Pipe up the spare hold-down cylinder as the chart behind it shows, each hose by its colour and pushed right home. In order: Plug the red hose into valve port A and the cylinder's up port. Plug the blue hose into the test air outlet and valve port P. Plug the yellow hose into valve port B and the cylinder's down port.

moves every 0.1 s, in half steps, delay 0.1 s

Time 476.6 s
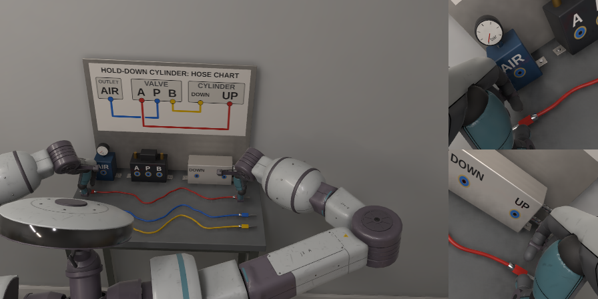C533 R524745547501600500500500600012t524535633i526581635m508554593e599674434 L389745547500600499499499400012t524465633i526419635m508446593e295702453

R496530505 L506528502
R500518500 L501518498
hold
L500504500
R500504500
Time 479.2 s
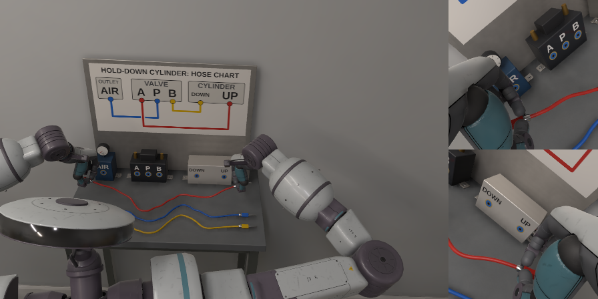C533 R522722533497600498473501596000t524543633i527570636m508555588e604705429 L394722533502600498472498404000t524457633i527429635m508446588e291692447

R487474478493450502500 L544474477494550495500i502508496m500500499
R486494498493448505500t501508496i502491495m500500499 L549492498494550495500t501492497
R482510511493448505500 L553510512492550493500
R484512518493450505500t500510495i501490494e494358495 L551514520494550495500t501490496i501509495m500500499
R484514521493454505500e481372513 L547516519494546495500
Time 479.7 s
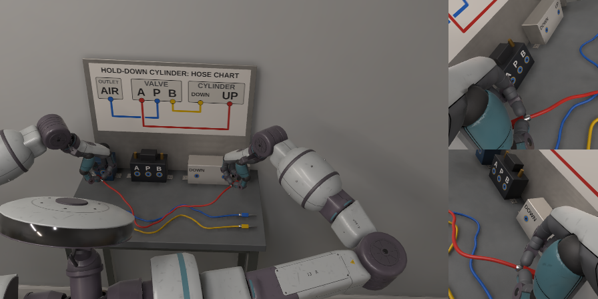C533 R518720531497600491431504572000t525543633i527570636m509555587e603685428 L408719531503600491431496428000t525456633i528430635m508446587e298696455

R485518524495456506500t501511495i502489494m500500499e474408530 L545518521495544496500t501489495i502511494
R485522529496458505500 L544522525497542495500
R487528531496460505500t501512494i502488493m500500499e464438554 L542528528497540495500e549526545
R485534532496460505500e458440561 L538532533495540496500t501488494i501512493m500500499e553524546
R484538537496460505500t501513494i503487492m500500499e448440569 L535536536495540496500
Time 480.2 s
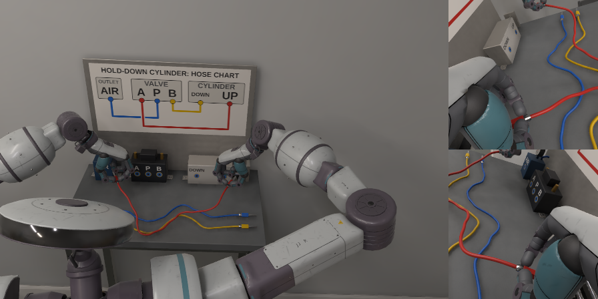C533 R514726538498599486408504540000t524543633i527569636m509555586e594664441 L419726538503599486408497461000t525456633i528430635m508446586e311703467

R486542541496460505500e446460578 L535540539495540496500
R486546544496462505500t501514493i503486491 L533546544498538496500t502486493i503513492m500500499
R489548546496462505500 L532548546498536496500
R492542543497468503500t502515493i502485491m500500499e456518575 L524542542497532497500i503514492
R493532536499476502500e467526559 L514532536498524499500t502485493i502515491m500500499
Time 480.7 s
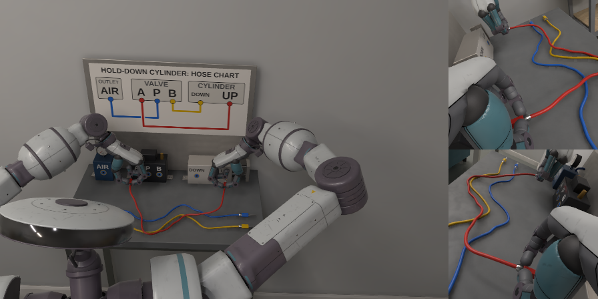C533 R511737549499598482400500506000t524544634i527569636m509555585e580660463 L427738549501598482400500495000t525456633i529430636m508445585e330711479

R496516520499486502500t502516492i504484490 L507516519500512500500
L502504504t502484492i501516490
Rt502517491i504483489m500500499
R500498497 L498498499502500501500t502484491i501517489m500500499
Rt502518490i504482488
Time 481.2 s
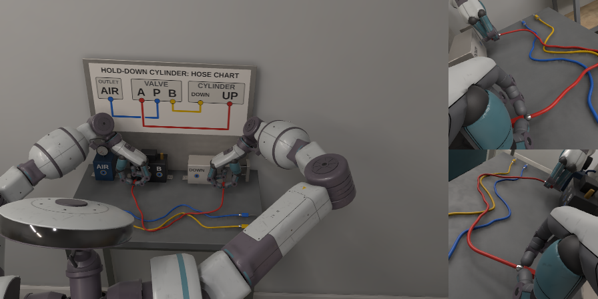C533 R510739552500598482400500499000t524544634i527569636m509555584e577662467 L428740551500598482400500500000t525455633i530430636m508445584e334711481

Lt503483491i501518489
hold
Rt502519489i504480487m500500499 Lt503482490i503519487m500500499
hold
Rt502520489i504480486 Lt503481490i504520487
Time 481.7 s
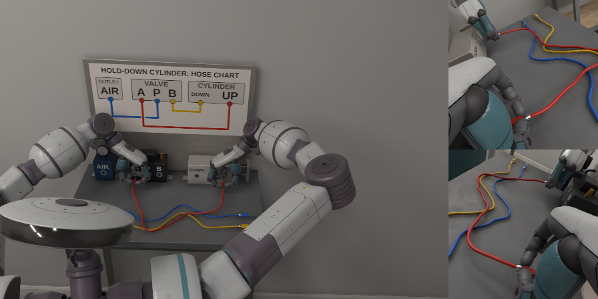C533 R510739552500598482400500499000t524544634i528569636m509555583e578662467 L428740552500598482400500500000t525455633i527430636m508445583e334711481

Lt503480489
Rt503521488i504479485m500500499
Lt504479488i505521485m500499499
Rt503522487i505478484
hold
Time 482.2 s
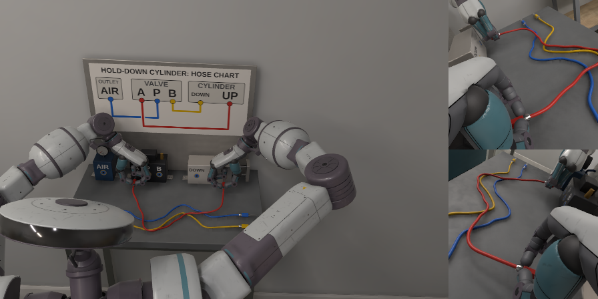C533 R511739552500598482400500499000t524544634i527569636m509555582e578662467 L428740552500598482400500500000t525455633i527430636m508445582e334711481

Lt504478487i505522484m500500499
Rt503524486i505477483m500501499
Lt504477487i506523484
Rt503525486i505476483
Rt503525485i505475482m500500499 Lt504476486i506524483m500500499
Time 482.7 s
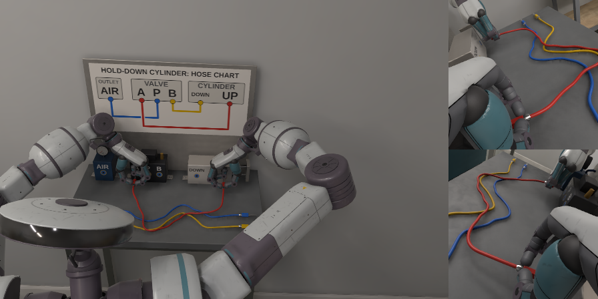C533 R511739552500598482400500499000t524544634i528569636m509556581e578662467 L428740552500598482400500500000t525455633i527430636m508445581e334711481

hold
Rt504526485i506474481 Lt504475485i506525482
hold
Rt504526484i506474480m500500499 Lt504474484i506526481
hold
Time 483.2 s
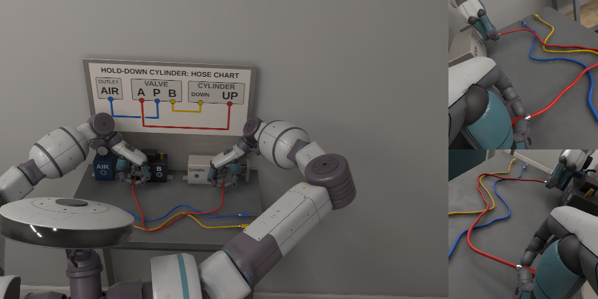C533 R511739552500598482400500499000t524544634i527569636m509555580e578662467 L428740552500598482400500500000t525455633i527430636m508445580e334711481

Rt504527483i507473479
Lt504473483i506527479m500500499
hold
hold
hold
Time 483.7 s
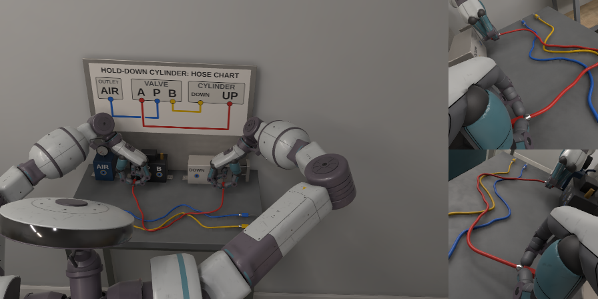C533 R511739552500598482400500499000t524544634i527569636m509555579e578662467 L428740552500598482400500500000t524455633i528430636m508445579e334711481

hold
Ri507472478m500500499
R500502500 L502500501498502499500
R499504504494498500500e491506513 L502502507493502499500
R498504511490498499500e483512525 L502502513490502499500
R497504519490500499500e481512528 L503502518
R497504519493500499500e483512525 L500502518
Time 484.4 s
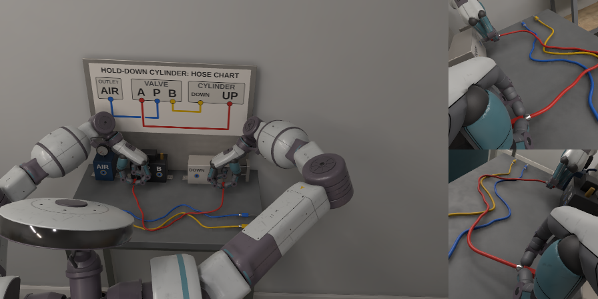C533 R510740553500597477400500499000t524544634i527569636m509555579e575664471 L429740553500597477400501502000t524455633i528430636m508445579e338711483

R498502514e490514518 L500500513
R501498514e495512512 L501498508
L502500507
hold
hold
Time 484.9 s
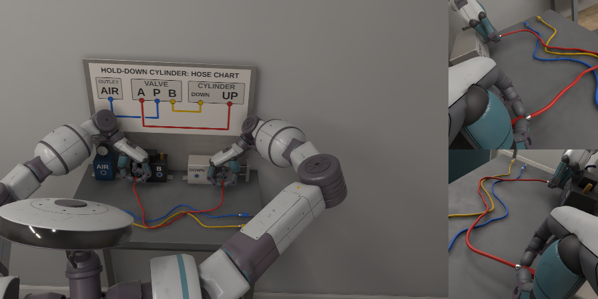C533 R510740555501597475400500498000t526544634i527569636m509555579e574666473 L429740556500597477400501501000t525455634i528430636m508445579e340710484

Rt503529481i506473480
hold
hold
hold
hold
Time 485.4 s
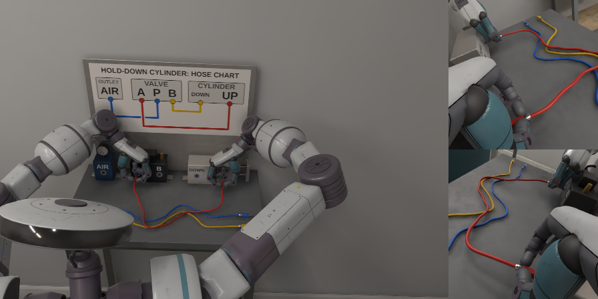C533 R510740555501597475400500498000t526544634i528569637m509555579e574666473 L429740556500597477400501501000t525455634i528430636m508445579e340710484

hold
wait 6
R500500503
R500502494
R500502487
R502500486
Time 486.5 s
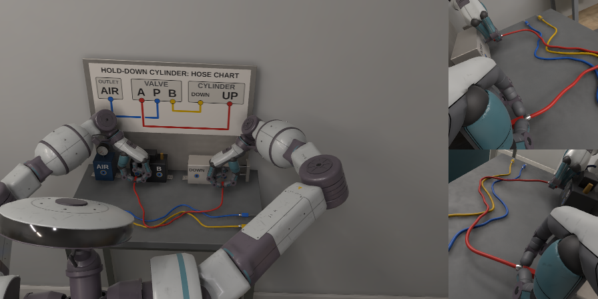C533 R510741554501597475400500499000t525544634i527569637m509555579e576667471 L429740556500597477400501501000t525455634i528430636m508445579e340710484

hold
R498498496
hold
hold
hold
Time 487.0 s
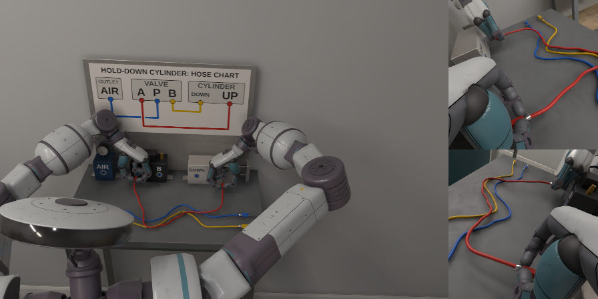C533 R510740552501597475400500499000t525545634i527569637m509555579e576667471 L429740556500597477400501501000t525455634i528430636m508445579e340710484

hold
hold
hold
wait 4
R505496504
R506492508500502500500
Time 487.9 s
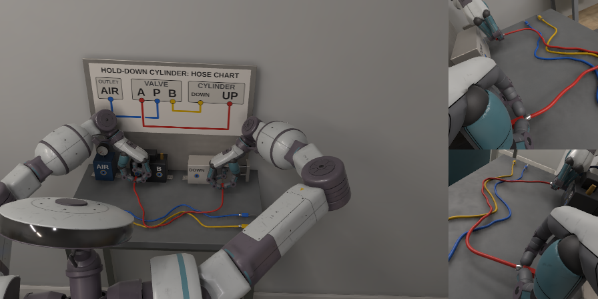C533 R510740552501597475400500499000t525545634i527569637m509555579e576666471 L429740556500597477400501501000t525455634i528430636m508445579e340710484

R502494513
R500496516
R500498516
R501500511
hold
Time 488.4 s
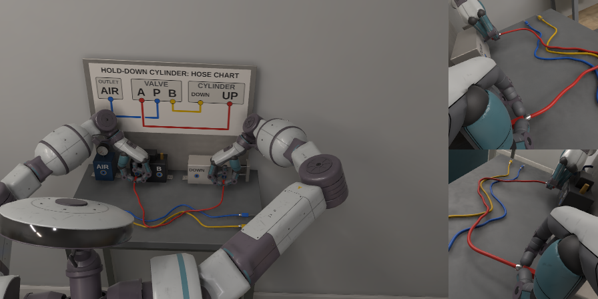C533 R511739556500597475400500500000t525544634i527569637m509555579e574666473 L429740556500597477400501501000t525455634i528430636m508445579e340710484

R499500502
hold
hold
hold
R500500500500500500500
R500500500503500500500
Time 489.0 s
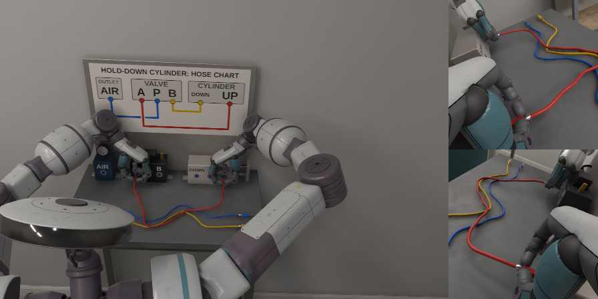C533 R511739556500597475400500500000t525544634i527569637m509555578e574666473 L429740556500597477400501501000t525455634i528430636m508445579e340710484

R500498503514500499500 L500498503513502500500
R500496506527500499500 L499498504527500499500
R500494503533500502500 L499494502534500500500
R502492504536500502500 L497494503534500500500
R502492507536498502500 L499494504534500498500e457500479
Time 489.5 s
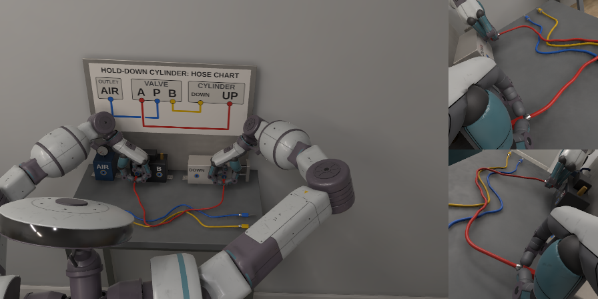C533 R511739558500600494400500500000t525544634i527569637m509555578e582668464 L428740558500600496400500502000t525456634i528430636m508445579e333711480

R500494506536500502500 L499498504534500498500
R499492504537500500500t504528481i506473478 L500496503534500500500
R499492502537500500500 L500492503534500500500
R500492500536500502500 L499492502535500499500
R500492500536500502500 L500496500535502499500
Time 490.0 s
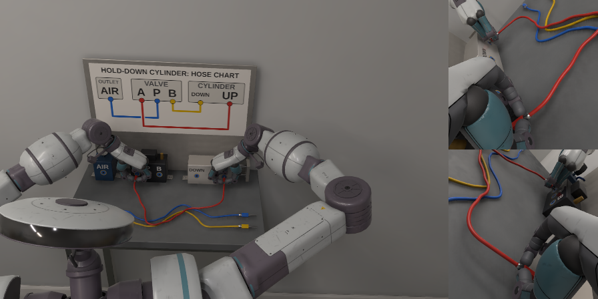C533 R511739560500597526400500500000t526544634i527570637m509555578e591674452 L429739560500596527400500501000t526456635i528430636m508445579e322713474

R502492501537498500500 L500496497535502499500e463506476
R502492501537498500500 L500494497535500499500
R502494501537500500500 L498494499535500499500
R502494504534500500500 L497496500533500499500
R504494511523500501500 L496498507520500499500
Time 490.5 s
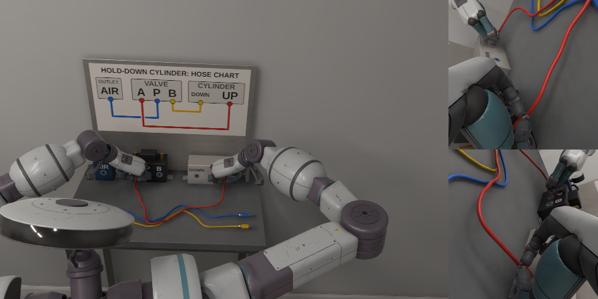C533 R511739560500584555400500500000t527543635i527570637m509555578e599685441 L429739561501583555400500502000t527457635i528430636m508445579e314716468

R504494520 L494498516508500499500
R505496528 L495500524
R505496534 L494502529
R507498532 L491502532t500470480i505526482m500499499
R506498529 L489504531
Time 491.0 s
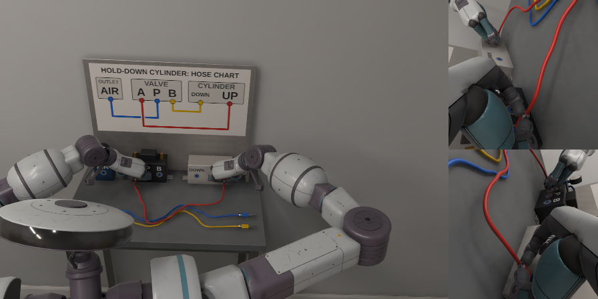C533 R511738564499580560400500499000t529543635i527571637m509555578e598684443 L429739563502580560400500503000t529457635i528430635m508445579e315717469

hold
L493502518
hold
hold
R504498514t499516492i502484491 L496502507t499484491i502515492
R500500503t499500500i500499500 L502500501t500501500i500501500
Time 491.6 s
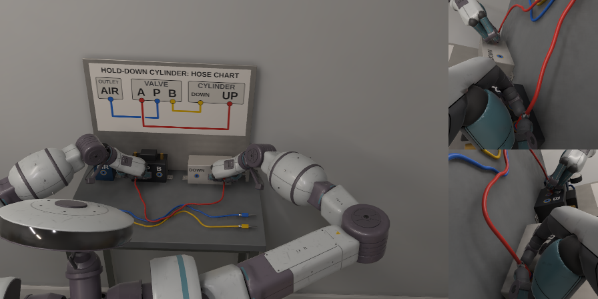C533 R511739564499580560400500499000t529543634i528571637m509555578e598684443 L429739564502580560400500503000t529457635i528430635m508444578e315718469

R500500503t500499500i500501500 L503498500i501500500
R500500503 Li501499500
Rt500500499i500501500 Lt500500499i500498500
R500498497t500499500i500501500 L500498497
R500476482t500495500i500506500m500500501 L500474482t500504499i499494499m500500501e493482496
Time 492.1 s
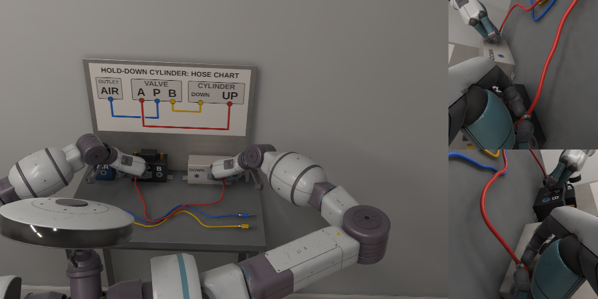C533 R511738564500580560400500500002t529541634i527572637m509555578e598685442 L429738564501580560400500502003t529460635i528428635m508444578e315717469

R503450463499502502500t498492499i499509499m500499507 L499450462498498499500t498507499i499491500m500501506e484470491
R509442441498514506500t496493499 L489440440497488495500t496506499i498492500m500500507e464468477
R515454431494526510500t496498499i499504499m500500507 L476454429494474489500t497502499m500500507e457482468
R520474440490536518500m500500507 L466472441490464484500t498500500m500500507e456500462
R522490456487544521500m500500507 L460490458489456480500t499499500m500501506e459508462
